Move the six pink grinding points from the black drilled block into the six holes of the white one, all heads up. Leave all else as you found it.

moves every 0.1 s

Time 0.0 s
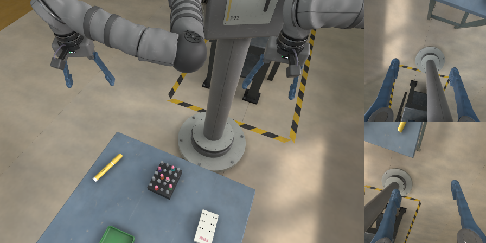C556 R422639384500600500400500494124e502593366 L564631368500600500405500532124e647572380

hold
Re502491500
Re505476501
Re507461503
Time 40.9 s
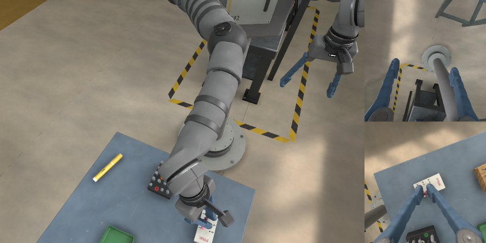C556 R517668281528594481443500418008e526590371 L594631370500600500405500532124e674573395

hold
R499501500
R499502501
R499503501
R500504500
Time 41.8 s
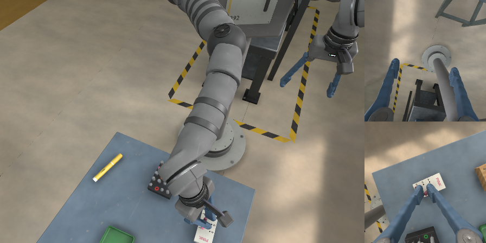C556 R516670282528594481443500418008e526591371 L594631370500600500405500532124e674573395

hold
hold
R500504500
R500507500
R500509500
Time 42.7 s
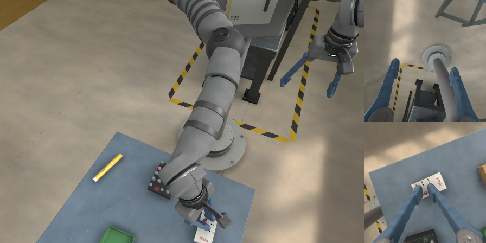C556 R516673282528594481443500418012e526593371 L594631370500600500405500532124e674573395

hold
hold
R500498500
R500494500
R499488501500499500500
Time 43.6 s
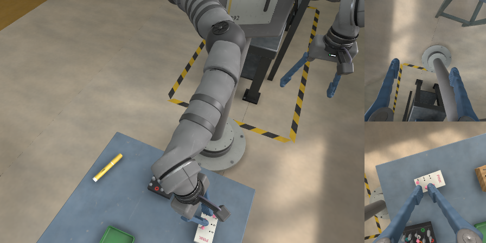C556 R513667285530594484452501412012e525589371 L594631370500600500405500532124e674573395

R471496530502472496500
R464498537502465494500e463489492
R459499541501461491500e454490492
R458499542500460489500e449493493
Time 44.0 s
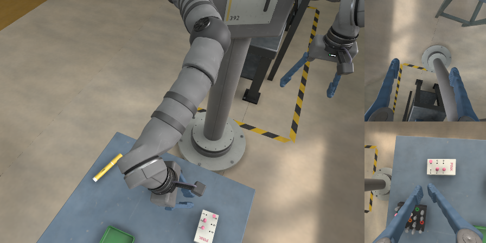C556 R501666297540591500490504401012e515585368 L594631370500600500405500532124e674573395

R459500541500462488500e451501494
R464503536499467489500e458509496
R469506530499473490500
R479508521499481492500
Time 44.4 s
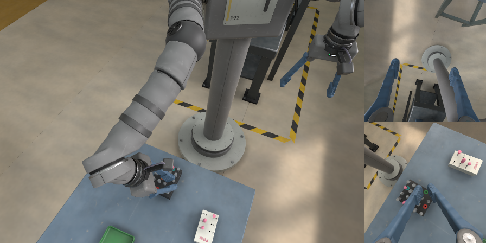C556 R489667309549586515528501404012e501586367 L594631370500600500405500532124e674573395

R486506513499488494500
R493504507500494497500e491508500
R497502503
hold
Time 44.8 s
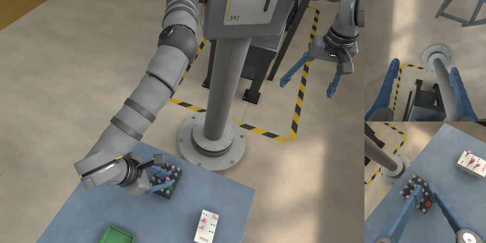C556 R487669311551584519535500406012e496589367 L594631370500600500405500532124e674573395

hold
hold
R500503500
R500507500500499500500
R500513500
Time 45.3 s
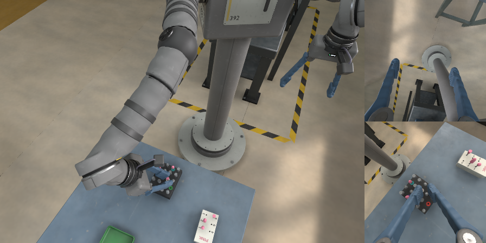C556 R487670311551584519535500407012e495590367 L594631370500600500405500532124e674573395

R500516500
R500514500
R500509500
hold
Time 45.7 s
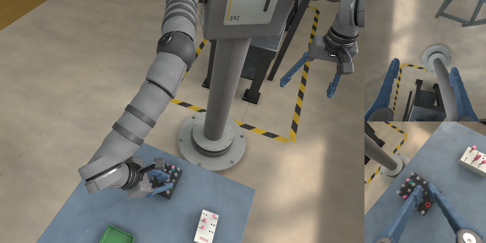C556 R487674311551584519536500407012e494593367 L594631370500600500405500532124e674573395

hold
hold
R500500500500500500496
hold
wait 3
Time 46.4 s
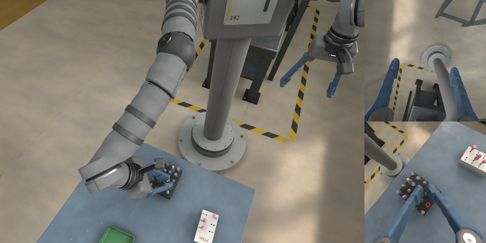C556 R487674311551584519536500407009e494593367 L594631370500600500405500532124e674573395

hold
hold
hold
R500497500
R500494500
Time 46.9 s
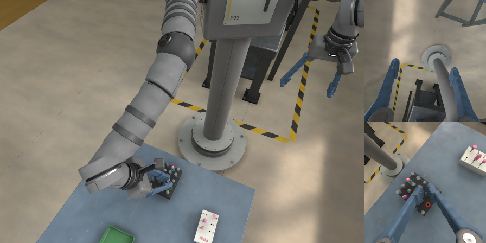C556 R487674311551584519536500407008e494593367 L594631370500600500405500532124e674573395

R500487500
R500482500
R500475500
R501471499
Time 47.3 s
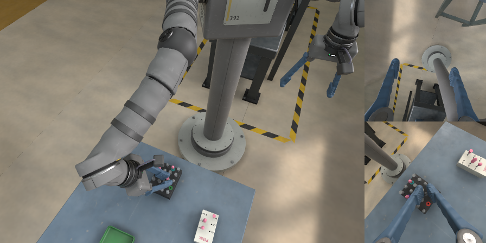C556 R486669311551584519536500407008e495589367 L594631370500600500405500532124e674573395

R502471498500501500500
R504475496500503500500
R509482491501508500500
R515488484501512500500
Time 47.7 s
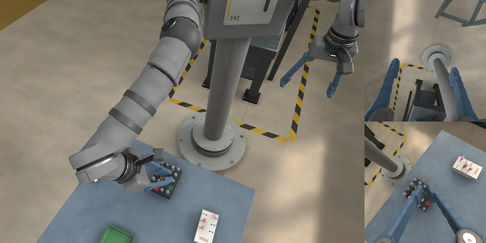C556 R488660310551584517532500405008e497584367 L594631370500600500405500532124e674573395

R524494475501519500500
R530498469500524500500
R536500462500529500500
R539500458499532500500
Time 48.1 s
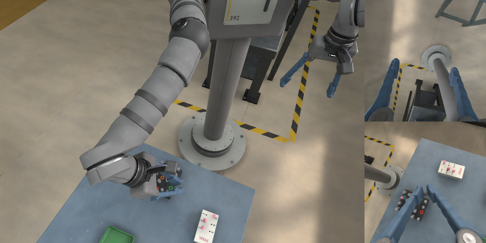C556 R497659301554584505508501400008e504585367 L594631370500600500405500532124e674573395

R540500456499534500500e536502504
R540499456499535500500
R538500458499533500500
R535500461499531500500
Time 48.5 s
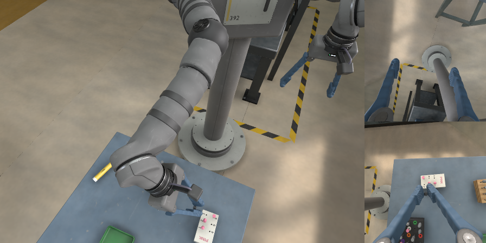C556 R510658286552584484469501405008e515586368 L594631370500600500405500532124e674573395

R529503467499526500500
R522505474499520500500
R514511483499513500500
R508517490499508500500
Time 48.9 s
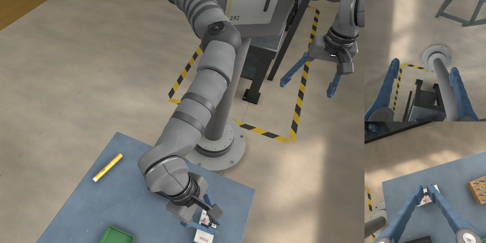C556 R519660276546584471445501416008e523589370 L594631370500600500405500532124e674573395

R504521495
R502522498
R500518499
R500513500
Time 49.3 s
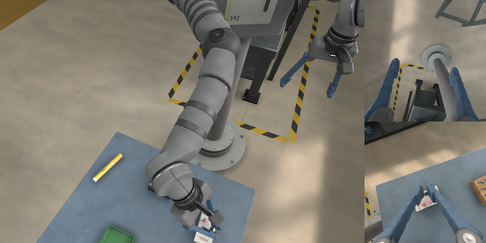C556 R520667275545584469443500418008e523593370 L594631370500600500405500532124e674573395

R500506500
hold
hold
hold
R500502500
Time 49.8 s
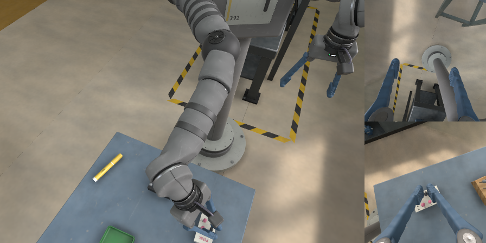C556 R520669275545584469443500418008e523594370 L594631370500600500405500532124e674573395

R500504501
R500506501
R499506501
R500504500
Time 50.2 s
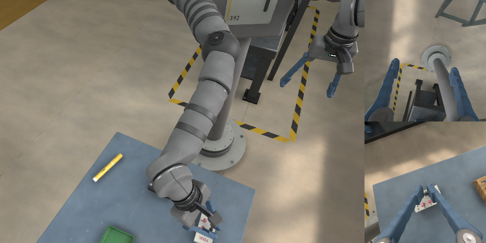C556 R520670275545584469443500418008e523595370 L594631370500600500405500532124e674573395

hold
hold
hold
R500504500
R500508500
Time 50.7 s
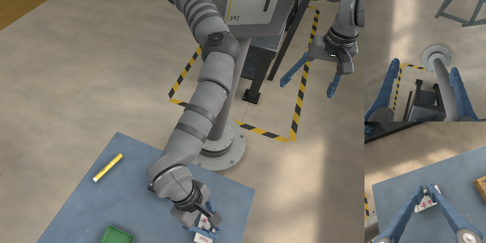C556 R520671275545584469443500418008e523595370 L594631370500600500405500532124e674573395

R500511500
R500509500500501500504
R500506500
hold
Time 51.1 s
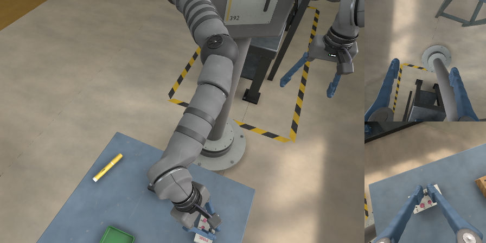C556 R520674275544584469442500418012e522597370 L594631370500600500405500532124e674573395

hold
hold
hold
hold
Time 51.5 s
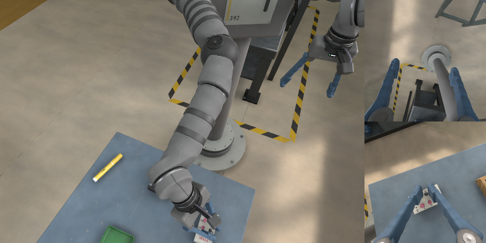C556 R520674275544584469442500419012e522597370 L594631370500600500405500532124e674573395

R500498500
R500494500
R500488500
R499483501500499501500
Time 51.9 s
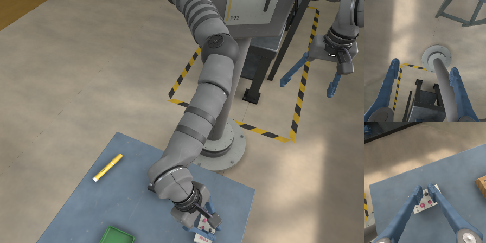C556 R520673275544584469442500419012e523596370 L594631370500600500405500532124e674573395

R495481505500497503500
R491482511499493506500
R483488520499488510500e511483504
R476494529499483514500e514483505
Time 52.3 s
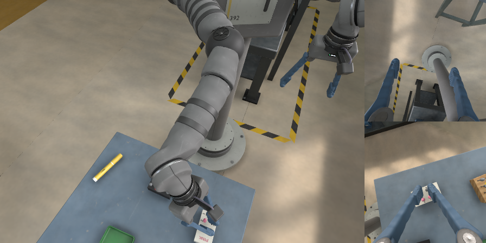C556 R517667278541586470448496415012e526592371 L594631370500600500405500532124e674573395

R468499538500477519500e515484506
R461502545501472522500
R456503549503467524500
R453502551504466524500e512481507
